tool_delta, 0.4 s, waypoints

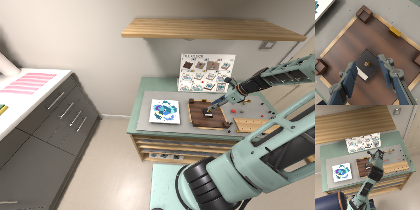R 364 522 445, -33 91 24, 62 2 78, 46. Base. Camera 1490, 0 76 65, 100 0 0

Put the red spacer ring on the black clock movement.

R466542476483494579499 B500500500
